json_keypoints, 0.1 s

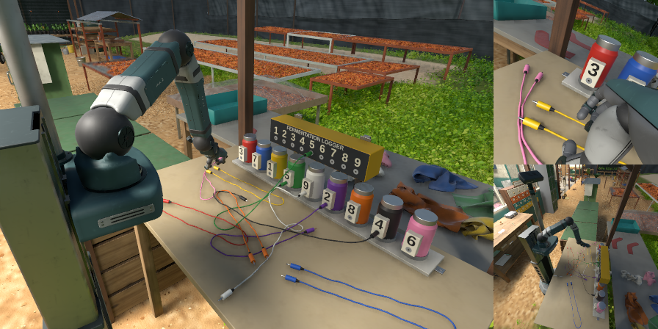R 493 399 930, -6 39 -92, 98 22 2, 21, tips 16 21 106, 17 72 107, 6 43 74. Base. Camera 5 -672 1540, 46 76 -46, 85 -52 0
{"arm": {"points": [501.1, 352.2, 1040.8, 473.2, 394.0, 929.8, 513.6, 403.1, 930.8], "thumb": [16.5, 21.3, 105.9], "index": [16.6, 72.1, 107.4], "middle": [6.3, 43.4, 73.8]}, "base": [0.0, 0.0, 0.000]}

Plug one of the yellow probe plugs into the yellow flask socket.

{"arm": {"points": [504.5, 368.9, 1014.6, 475.2, 418.6, 907.4, 515.8, 426.3, 907.8], "thumb": [16.5, 21.5, 105.9], "index": [17.0, 72.3, 107.5], "middle": [6.1, 43.2, 73.3]}}
